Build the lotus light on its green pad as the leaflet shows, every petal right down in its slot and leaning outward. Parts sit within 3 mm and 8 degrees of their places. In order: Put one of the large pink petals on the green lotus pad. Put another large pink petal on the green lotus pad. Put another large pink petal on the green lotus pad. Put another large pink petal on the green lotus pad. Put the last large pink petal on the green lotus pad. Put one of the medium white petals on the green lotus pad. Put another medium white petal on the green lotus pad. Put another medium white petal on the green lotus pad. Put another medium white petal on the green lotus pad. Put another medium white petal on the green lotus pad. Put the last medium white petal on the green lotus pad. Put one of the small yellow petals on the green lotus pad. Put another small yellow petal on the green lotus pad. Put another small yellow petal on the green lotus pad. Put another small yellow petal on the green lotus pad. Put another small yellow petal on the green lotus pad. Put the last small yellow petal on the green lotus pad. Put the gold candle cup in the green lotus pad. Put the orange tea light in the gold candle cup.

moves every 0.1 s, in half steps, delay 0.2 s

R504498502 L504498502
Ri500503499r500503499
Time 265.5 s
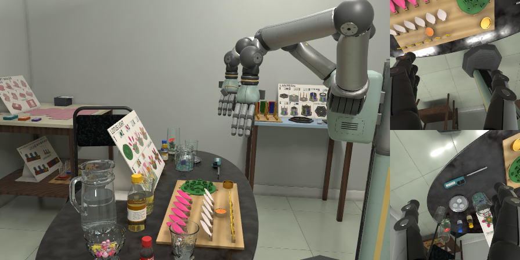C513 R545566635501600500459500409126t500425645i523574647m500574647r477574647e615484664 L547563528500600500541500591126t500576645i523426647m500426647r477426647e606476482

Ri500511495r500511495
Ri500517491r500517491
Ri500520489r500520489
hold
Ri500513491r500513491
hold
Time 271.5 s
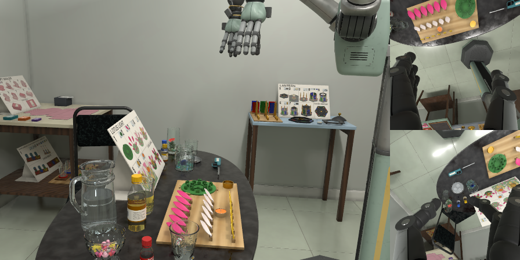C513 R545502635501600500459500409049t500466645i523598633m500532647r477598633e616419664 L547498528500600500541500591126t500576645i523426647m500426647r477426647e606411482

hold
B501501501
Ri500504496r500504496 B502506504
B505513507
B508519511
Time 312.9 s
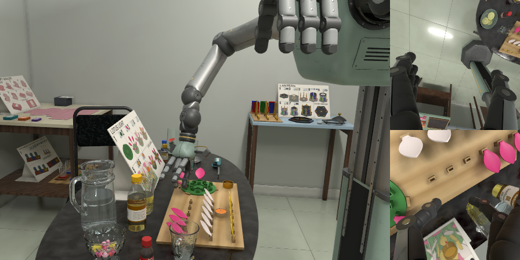C513 R492614520488594467458465417048t500466645i523602629m500532647r477602629e531493592 L525498354500600500489500599126t500576645i523426647m500426647r477426647e599411345

R505500399498526500500e459536441
R503506430498518500500e472530453
R503510458498512500500
R502510481
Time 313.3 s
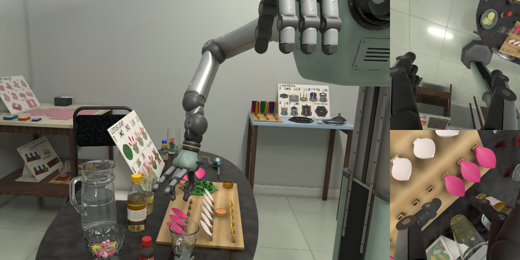C513 R493615496481593470441464428048t500466645i523602629m500532647r477602629e521501580 L525498354500600500489500599126t500576645i523426647m500426647r477426647e599411345

R501510496
R500506500
R502502502
hold
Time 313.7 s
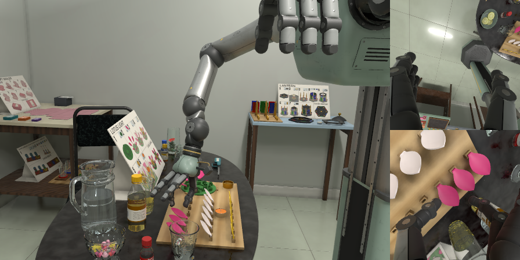C513 R493617491480593470438464430048t500466645i523602629m500532647r477602629e519504575 L525498354500600500489500599126t500576645i523426647m500426647r477426647e599411345

hold
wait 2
R503498503
hold
hold
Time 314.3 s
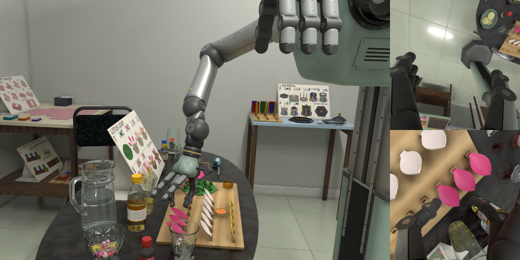C513 R493617491480593470438464430048t500466645i523602629m500532647r477602629e519505575 L525498354500600500489500599126t500576645i523426647m500426647r477426647e599411345

hold
R502514502
R502526502502500500500
R502528502
R500522500
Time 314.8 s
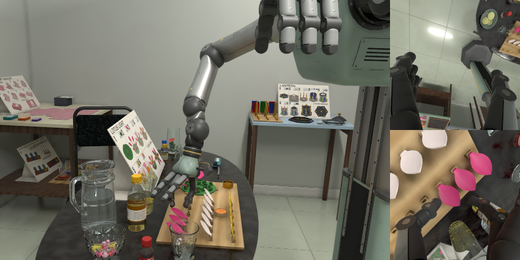C513 R493618492480593470438464430048t500466645i523602629m500532647r477602629e519505575 L525498354500600500489500599126t500576645i523426647m500426647r477426647e599411345

R502516500
R502510502
hold
hold
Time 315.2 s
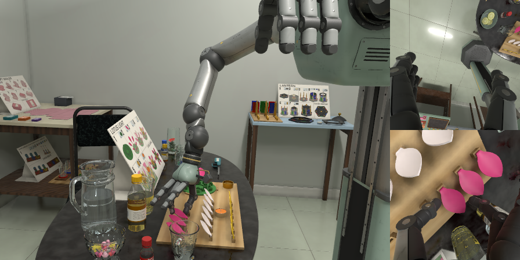C513 R493623492480594471438465430048t500466645i523602629m500532647r477602629e519508573 L525498354500600500489500599126t500576645i523426647m500426647r477426647e599411345

hold
Rt500504500m500497500
Rt500505500m500495500
Rt500505500
Rt500506500m500495500
Rt500506500m500495500
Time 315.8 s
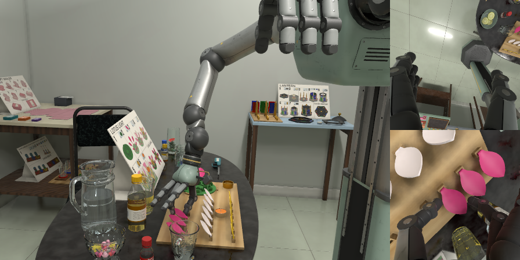C513 R493624492480593471438465430042t500469645i523602629m500529647r477602629e519509573 L525498354500600500489500599126t500576645i523426647m500426647r477426647e599411345

Rt500502499m500497499
Rt500502499i500496503m500496499r500496503
Ri500494505r500495504
Rt500504499i500494505m500495499r500494505
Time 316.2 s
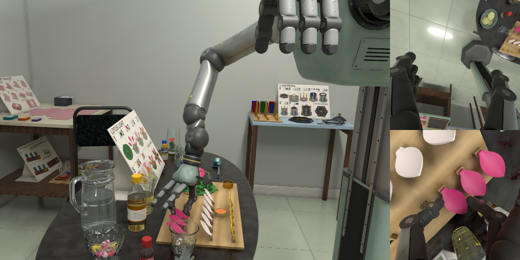C513 R493624492480594471438465430039t500471645i523602629m500527647r477602630e519509573 L525498354500600500489500599126t500576645i523426647m500426647r477426647e599411345

Ri500495504r500495504
hold
Ri500497502r500497502
hold
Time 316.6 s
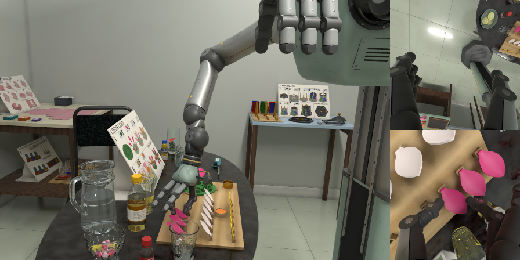C513 R493624492480594471438465430038t500471645i523596635m500527646r477596635e519509573 L525498354500600500489500599126t500576645i523426647m500426647r477426647e599411345

hold
R500496500
R500492500
R500486500
R500482502
R502482502
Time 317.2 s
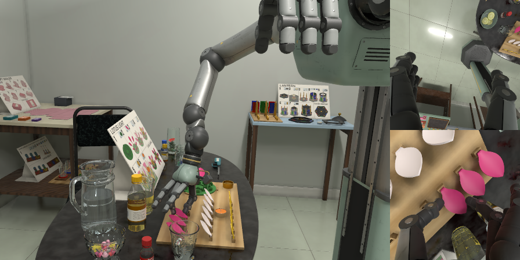C513 R493623492480594471438465430037t500472645i523594636m500526646r477593636e519508573 L525498354500600500489500599126t500576645i523426647m500426647r477426647e599411345

R502480502
R504476509502492500500e493478508
R507472521504480499500
R513476542508462498500
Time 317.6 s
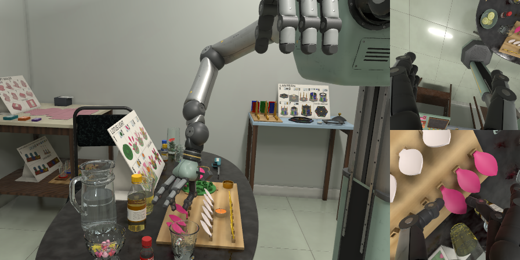C513 R493620492480593471438465430036t500472645i523594636m500526646r477593636e519506574 L525498354500600500489500599126t500576645i523426647m500426647r477426647e599411345

R517482562510444498500
R522490577510428498500
R525496587508418498500e505458523
R525498591505414497500e502460518
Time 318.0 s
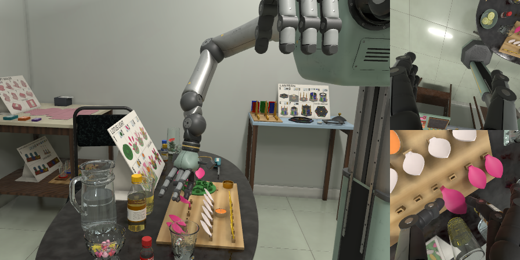C513 R495615500489595471459469414036t500472645i523594636m500526646r477593636e520499579 L525498354500600500489500599126t500576645i523426647m500426647r477426647e599411345

R525498589501414496500
R527500590499414494500e509484514
R526500586494416493500
R522502577491424494500e503496503
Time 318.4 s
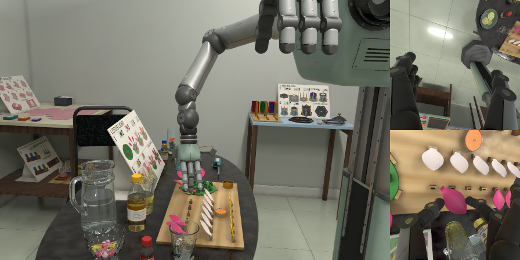C513 R501614520508596473519472406036t500472645i523594636m500526646r477593636e521490585 L525498354500600500489500599126t500576645i523426647m500426647r477426647e599411345

R517504562491438496500e502502502
R515508542493460497500
R509510525495476497500
R504510509500488498500
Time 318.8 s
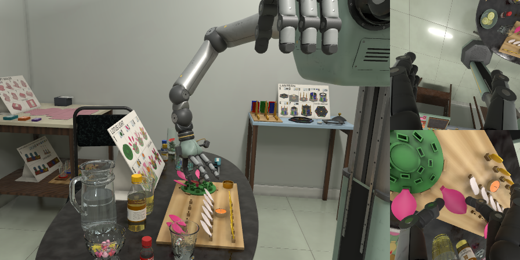C513 R506615536526594477564465432036t500472645i523593636m500526646r477593636e523489587 L525498354500600500489500599126t500576645i523426647m500426647r477426647e599411345

R502510502
hold
hold
hold
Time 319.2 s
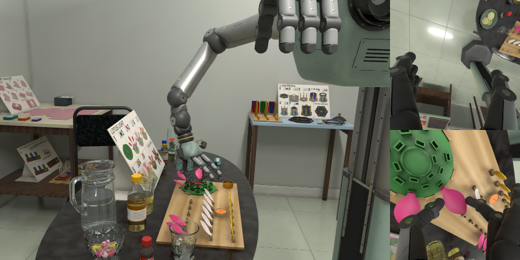C513 R507617540530593478571463440036t500472645i523593636m500526646r477593636e522491585 L525498354500600500489500599126t500576645i523426647m500426647r477426647e599411345

hold
hold
hold
R500498498
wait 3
